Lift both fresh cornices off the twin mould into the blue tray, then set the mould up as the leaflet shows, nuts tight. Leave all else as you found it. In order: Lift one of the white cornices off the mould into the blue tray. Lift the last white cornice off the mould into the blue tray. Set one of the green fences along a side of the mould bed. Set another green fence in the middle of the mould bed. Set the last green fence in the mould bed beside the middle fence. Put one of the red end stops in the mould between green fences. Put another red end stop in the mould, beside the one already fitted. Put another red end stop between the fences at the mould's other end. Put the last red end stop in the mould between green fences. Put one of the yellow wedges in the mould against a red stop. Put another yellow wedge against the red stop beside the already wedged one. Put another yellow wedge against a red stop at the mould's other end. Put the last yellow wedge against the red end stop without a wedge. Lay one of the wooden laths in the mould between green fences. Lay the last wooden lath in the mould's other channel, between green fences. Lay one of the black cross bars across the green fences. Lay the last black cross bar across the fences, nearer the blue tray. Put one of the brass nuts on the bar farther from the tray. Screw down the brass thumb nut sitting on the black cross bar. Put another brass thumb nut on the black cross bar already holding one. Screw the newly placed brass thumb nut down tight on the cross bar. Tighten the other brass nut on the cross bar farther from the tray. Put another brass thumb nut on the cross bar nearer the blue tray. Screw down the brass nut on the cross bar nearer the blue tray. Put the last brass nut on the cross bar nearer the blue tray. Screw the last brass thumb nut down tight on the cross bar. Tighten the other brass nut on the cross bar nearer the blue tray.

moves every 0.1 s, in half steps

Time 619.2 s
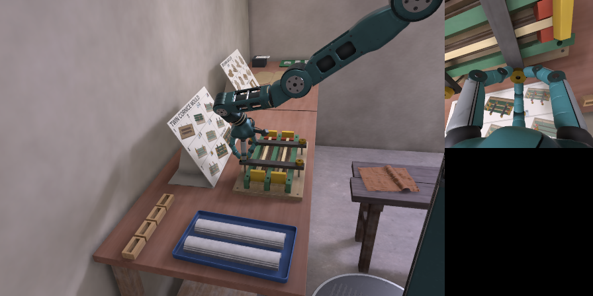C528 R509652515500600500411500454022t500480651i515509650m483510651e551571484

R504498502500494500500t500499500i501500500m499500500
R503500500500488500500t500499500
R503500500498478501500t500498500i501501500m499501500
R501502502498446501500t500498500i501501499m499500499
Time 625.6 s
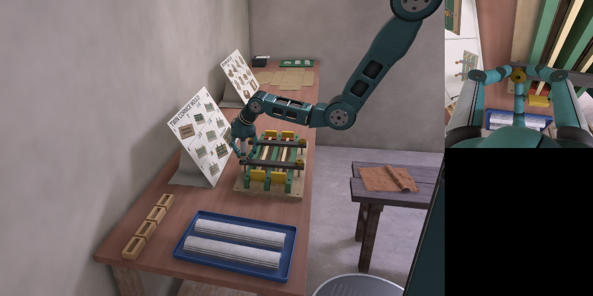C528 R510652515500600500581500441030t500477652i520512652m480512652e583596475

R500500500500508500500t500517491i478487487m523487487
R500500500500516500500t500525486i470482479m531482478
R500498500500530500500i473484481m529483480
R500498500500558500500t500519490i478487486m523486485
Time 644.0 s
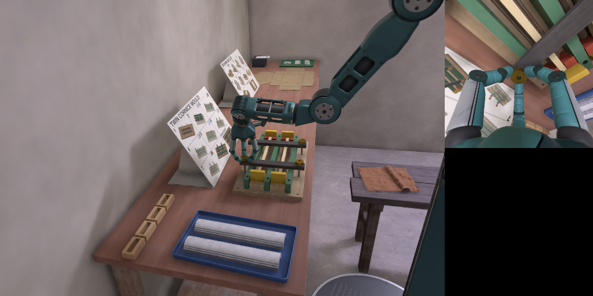C528 R509653515500600500489499401022t500480651i516509651m483510651e570589475

R502498499500582500500t500520490i477486485m525485484
R502498499500582500500t500518491i478487486m523486485
R502498499499582498500i478487486m523486485
R502498499499582498500i478487486m523486485
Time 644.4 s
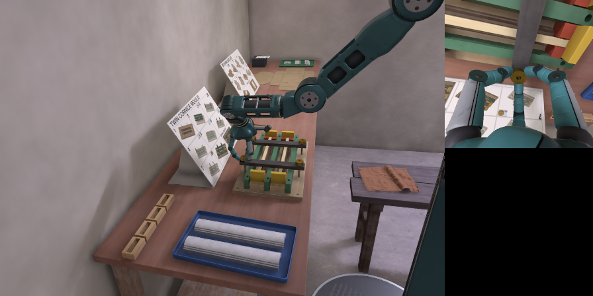C528 R509653515500600500436500423022t500480651i516509651m483510651e559580479

R503498500500576500500t500521489i475485483m527484482
R503496500502550499500t500524487i472483480m529482479
Rt500526484i469481476m532481475
R502498499500504500500i469481476m532481475
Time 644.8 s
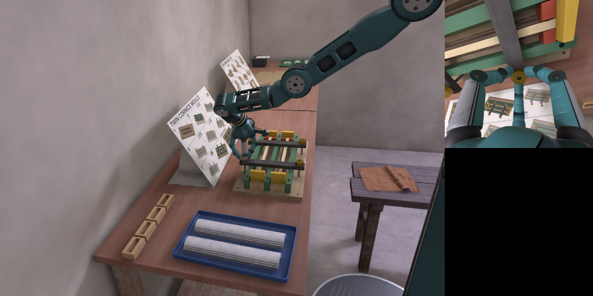C528 R509653515500600500413501451022t500481651i516509651m483510651e551571483

Ri469481476m532481475
Ri469481476m532481475
hold
hold
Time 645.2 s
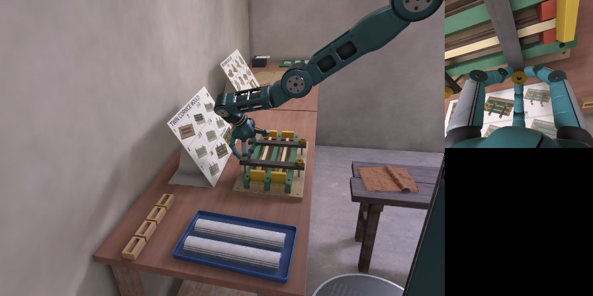C528 R509653515500600500413500451022t500481651i516510651m483510651e551571483

R502496499500500500500t500516492i480488488m521487487
R502498499500496500500t500503499i496498499m504498499
R502498499500490500500t500499500i501500500m499500500
R502498499500480500500t500499500m499501500
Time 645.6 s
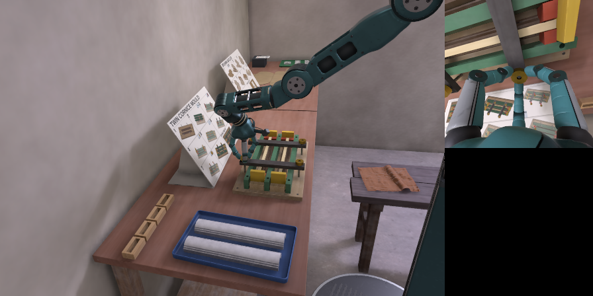C528 R509653515500600500414500449024t500480651i518510651m482510652e552572483

R502500499500458500500t500499499i501501499m499501499
R499500498500436500500t500498499i501501499m499501499
R500500500500426500500t500497500i502501500
R500500500500424500500m499501500
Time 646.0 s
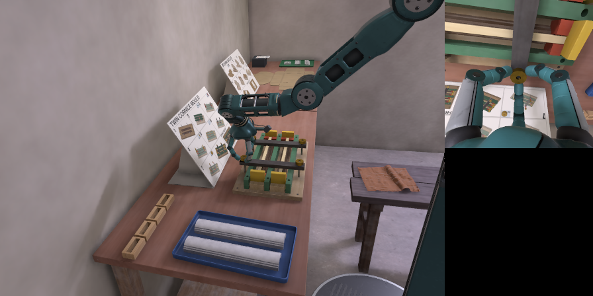C528 R509653515500600500441500419029t500477650i519511651m480512651e560581479

R502500499500422500500t500499500
R500500500501426502500t500499501i502501501m498501501
R501500502501452502500t500498501i503502501m497501501
Rt500497501
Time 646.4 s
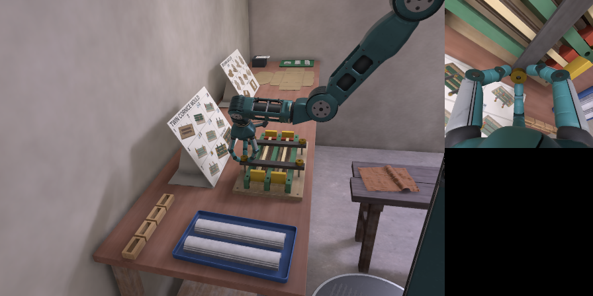C528 R509653515500600500483500401032t500476651i521512651m479512652e569589475

R500500500500498500500
Rt500498501
Rm499501500
Ri501501500
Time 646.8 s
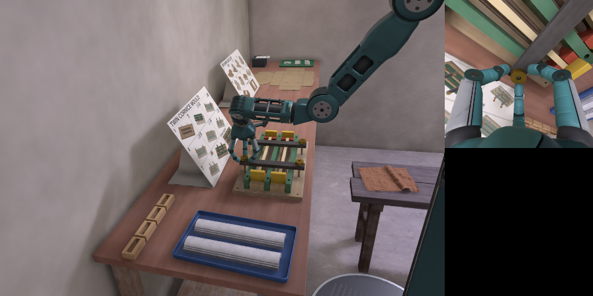C528 R510653515500600500486500401038t500472653i523514652m476514652e569589475

hold
R499500498
R497500500
hold
hold
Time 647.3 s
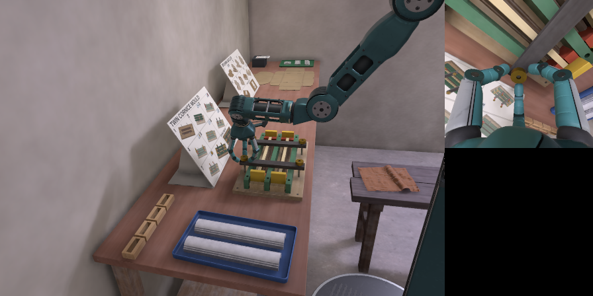C528 R509653515500600500486500401039t500472653i524514652m476514652e569589475

hold
Rt500506500i496498500m504497500
R502500499500502500500t500511500i491495500m509495500
R500500500500504500500t500508500i491495500m509495500
R500500500500508500500t500507497i491495496m509495496
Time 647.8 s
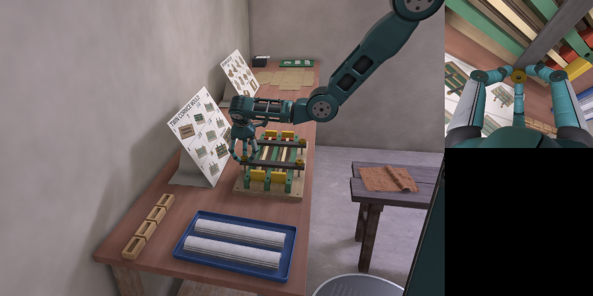C528 R509653515500600500485500401028t500479653i519511652m481511653e568589475

R500500500500516500500t500517490i481489488m520488487
R500500500500526500500t500521488i477486484m525486483
R502498499500546500500t500521488i476486484m525485483
R502496499500564500500t500523487i473484481m527484481
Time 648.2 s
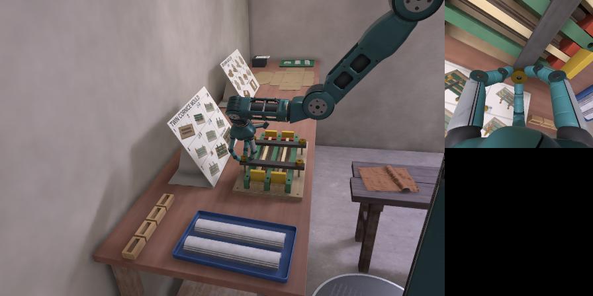C528 R509653515500600500466500406022t500481652i517510651m483510651e565586476

R500498497500574500500t500526484i470482477m530483477
R500498497500578500500t500526484i469482476m532482476
R497496500500578500500m533481475
R496496501500574500500i471483478m534480474
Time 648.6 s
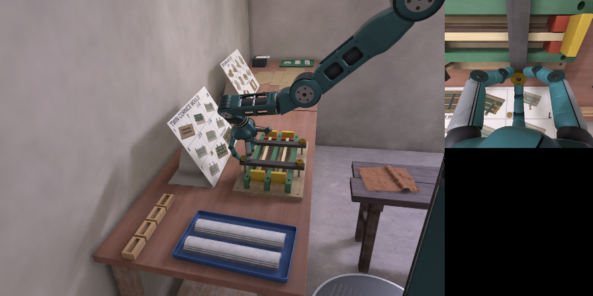C528 R510653514500600500428500430021t500482650i515509650m481511651e555577481

R496496501500548500500
R497496503500522500500
hold
hold
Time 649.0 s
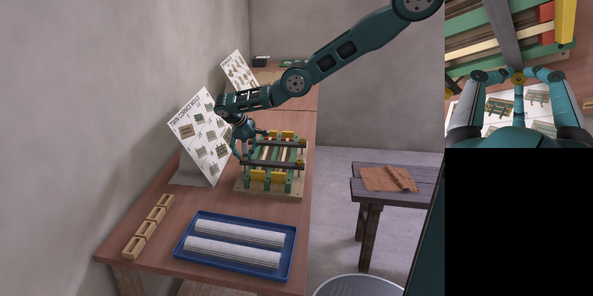C528 R510653514501600500412501452021t500482650i515509650m481511651e551571484

R497496503498502501500t500519490i477487485m527484483
R497496503498500501500t500507497i492495496m510494496
R497496503500494500500t500499500i501500500m500500501
R497498503501482502500t500499500m499500500
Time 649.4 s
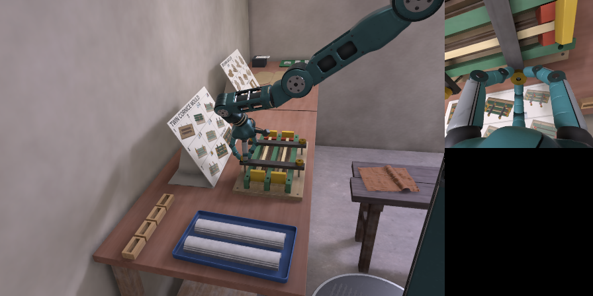C528 R510653514500600499413500450023t500482651i516509651m481511652e551571483

R496498501501458502500t500498500i501501500m499501500
R496498501500434500500t500499499i501501499m498501499
R498500501500420500500t500498499i502501499m497501499
R500500500500416500500m498501500
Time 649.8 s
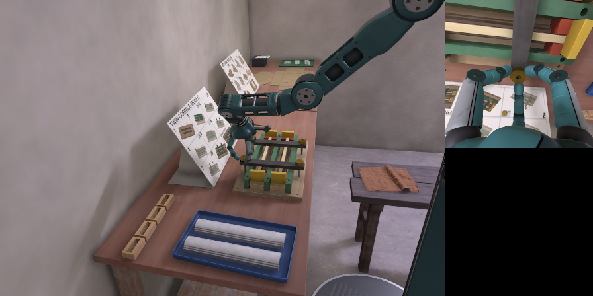C528 R509653515500600500441500419029t500477651i519511651m479512652e559581479

R502500499500418500500
R500500500500424500500
R501502502501450502500
R501500502501480502500
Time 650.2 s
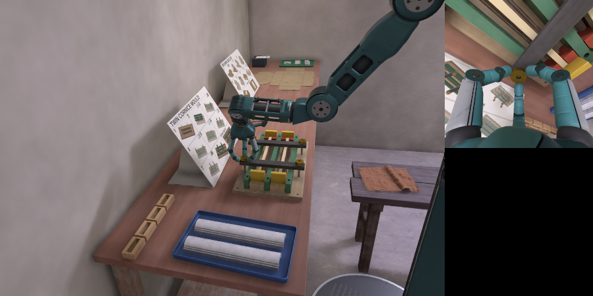C528 R509653515500600500488500401031t500477650i520511650m477513652e569589475

hold
hold
Rt500498501i502501501
Rt500500502i501500502m503498500
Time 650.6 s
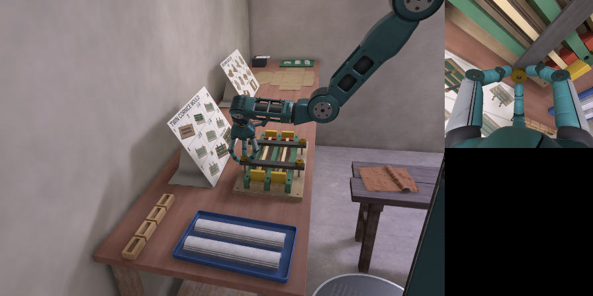C528 R509653515500600500489500401031t500477650i520511650m477513652e569589475

Rt500505502i495497502m508496500
R500500500500502500500t500501500i498499500m504498499
R500500500500506500500t500514494i482490491m519489491
R500502500500510500500t500523486i471483479m529483479
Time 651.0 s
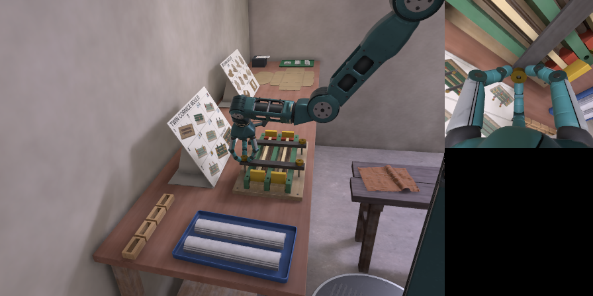C528 R509653515500600500488500401026t500478652i518511652m482511652e569589475

R500500500500518500500t500527484i467481475m533481474
R499498498500532500500i469482476
R499498498500554500500
R497498500500570500500t500524486
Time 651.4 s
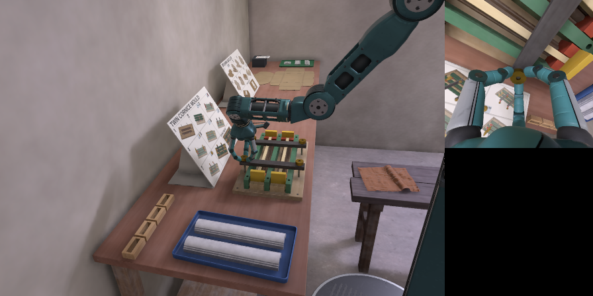C528 R510653515500600500466500406022t500481650i516509650m483510651e565586476

R498498501500576500500i470483477
R503498503499578498500i471483478m530482477
R505498503499578498500t500528485i472483479m529483478
R507498502499568498500
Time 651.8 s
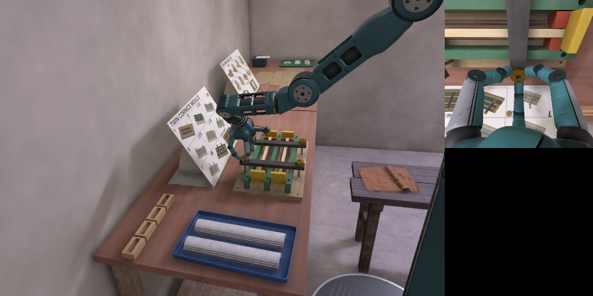C528 R509653515500600500428500430022t500479651i517510650m485509650e555576481

R505498496500542500500i468481476m528483478
R501498494500518500500
Rt500523486i467480475m531482476
Rt500523486i469481476
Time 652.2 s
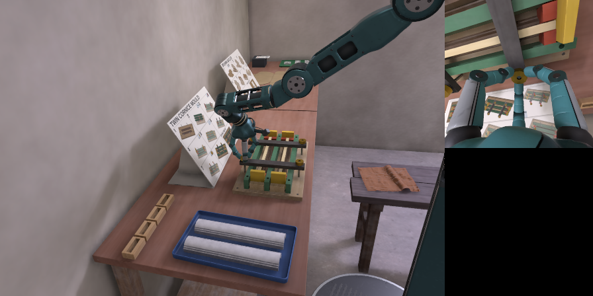C528 R510653515500600500414500449021t500482650i516509650m483510651e551571483

hold
Rt500515493i480488488m521487488
Rt500502499i496498499m504498499
Rt500499500i501500500m499500500
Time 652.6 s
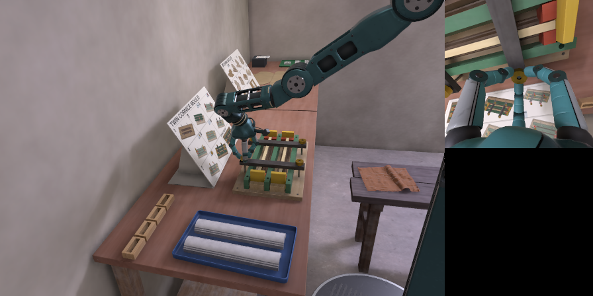C528 R510653515500600500414500450023t500481651i517510651m482510651e551571483

Rt500499500
Rt500499499i501501499m499501499
Rt500498500i501501500m498501500
R500500500t500495500i505503500m495503500
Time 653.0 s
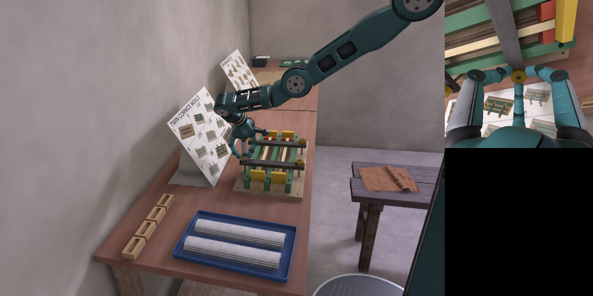C528 R509653515500600500413500450028t500478651i519511651m481511651e551571483

Rt500493501i506504501m495503501
Rt500493501
Rt500497501i503502501
Rt500499501m498501501
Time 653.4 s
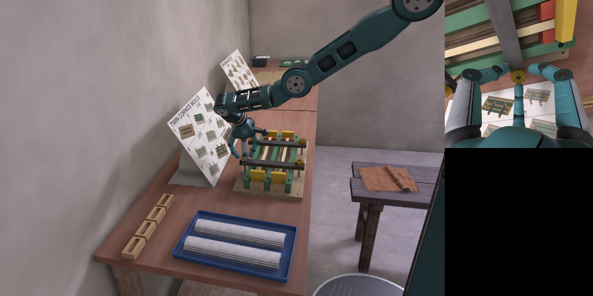C528 R509653515500600500413500450041t500471652i525514652m476514652e551571483

R500498500
R500488500
R500474500
R502468499
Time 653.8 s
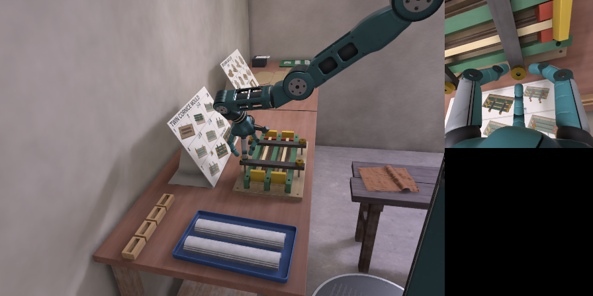C528 R509649515500600500413500450042t500471652i525514652m475515652e553573483

hold
R503494500
hold
hold
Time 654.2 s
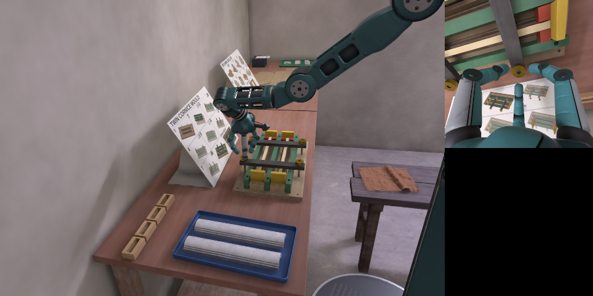C528 R510648515500600500413500450042t500471652i525514652m475515652e554575482

hold
R500496500500498500500t500501500i499500500m501499500
R503494497500496500500t500503499i497498499m504498499
R512492496500486500500t500510496i488493495m512493495
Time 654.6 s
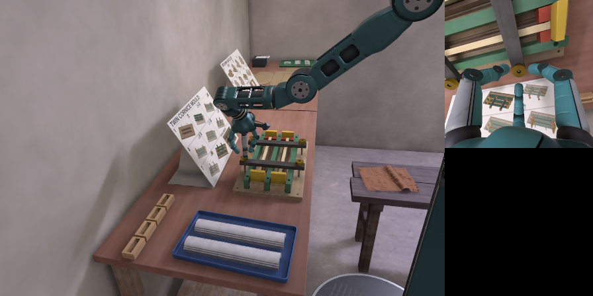C528 R510647514500600500414500448038t500473652i524514652m477514652e555575482

R521492494500478500500t500502499i498499499m502499499
R529492492500470500500t500507498i491495497m509495497
R534494491500464500500t500495503i506503503m494503503
R538496490500462500500t500496502
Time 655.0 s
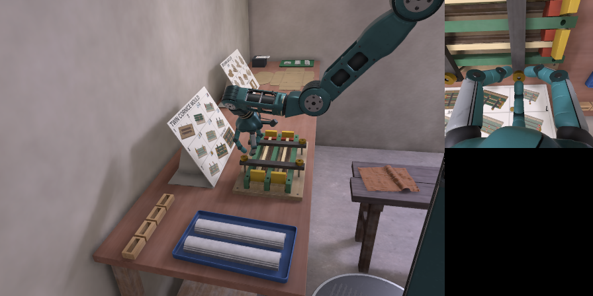C528 R516645513500600500428500430028t500476651i519511650m481511651e564585478

R538496490500462500500
R535496489500462500500
R535496489500462500500
R536496491500462500500
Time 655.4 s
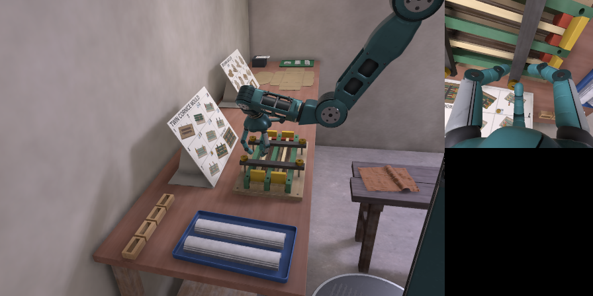C528 R524644511500600500450500413037t500473652i523514652m477513652e575593473

R536496491500462500500
R536496491500462500500
R535498489500462500500
R535500489500462500500
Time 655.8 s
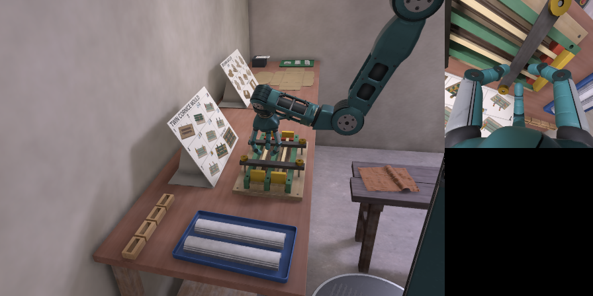C528 R531644509500600499476499403038t500473652i523514652m477514652e586598469

R535500489502462499500
R535500489500462500500
R535500489500462500500
R538502490500464500500
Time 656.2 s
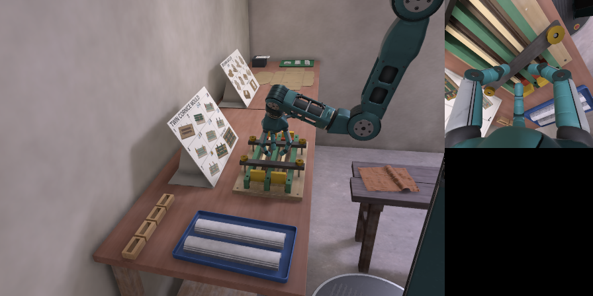C528 R538644506500600500503500400038t500473652i523514652m477514652e597601466

R538502490500464500500
R535504489500462500500
R535504489500462500500
R535504489500462500500
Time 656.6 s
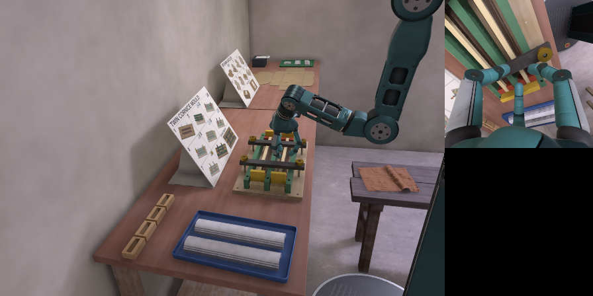C528 R546644504500600500530500404038t500473652i523514652m477514652e608603462

R536504491500462500500
R535504489498462501500
R535506489498462501500
R535506489500462500500
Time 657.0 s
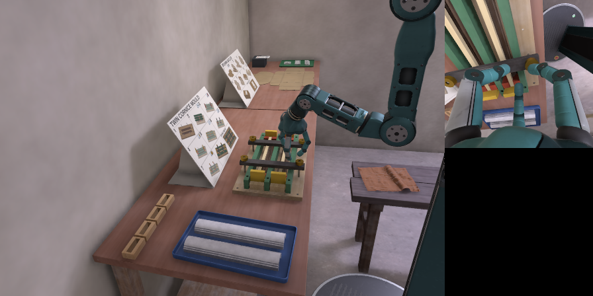C528 R552645502500600500552500414038t500473652i523514652m477514652e618603457

R535508489500464500500
R531514493500470500500
R523520494500476500500
R513528497500484500500
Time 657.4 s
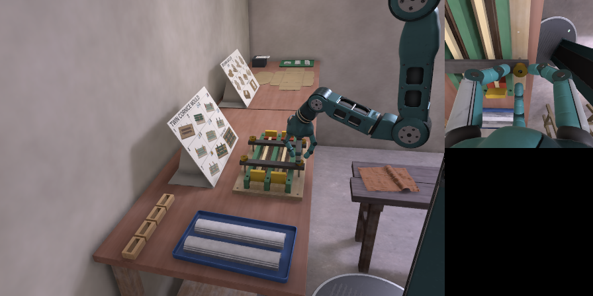C528 R559648501500600500569500428038t500473652i523514652m477514652e624602452

R506530498
R502522499
R500512500
hold
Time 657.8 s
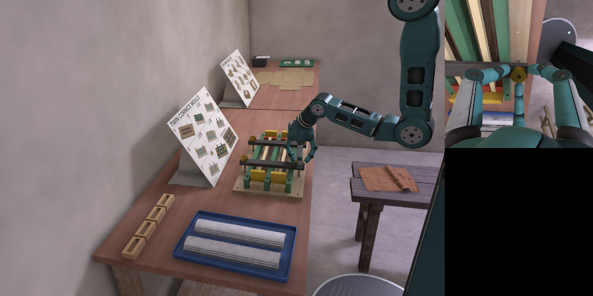C528 R559652500500600500572500430038t500473652i523514652m477514652e626602451

R500502500
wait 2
Rt500505500i496498500m505497500
R500500500500502500500t500511500i491495500m509495500
R500500500500504500500t500504499i495497498m505497498
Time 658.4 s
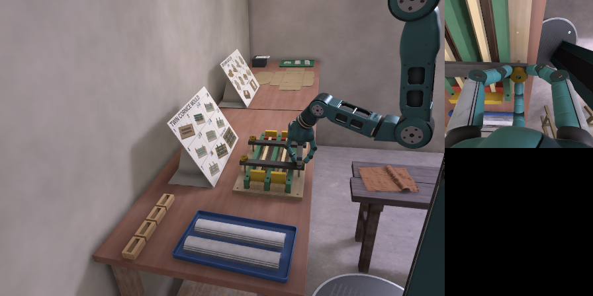C528 R559653500500600500571500429027t500479653i519511652m481511653e626602451

R500500500500508500500t500513494i483490491m517490491
R500500500500516500500t500522487i473484481m528484480
R500498500500530500500t500529483i467481475m534480474
R500498500500558500500m533481475
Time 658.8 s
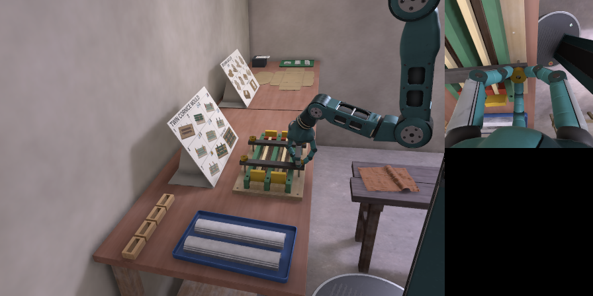C528 R559653500500600500562500422022t500480651i516509650m484509651e626602451

R500498500500588500500i469482477
R500498500500606500500m531481476
R500498503500612500500
R500496503502580499500
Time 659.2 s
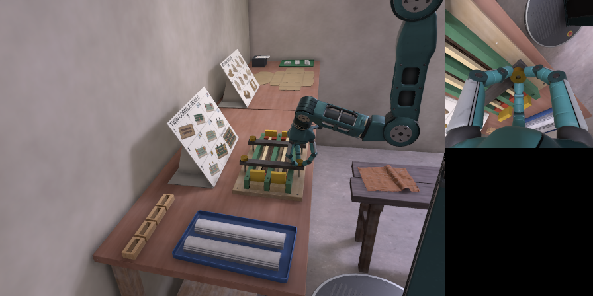C528 R559653500500600500491500400022t500480651i516509650m484509651e619603457

R501496502502536499500
hold
hold
Rt500524487i473484481m528483480
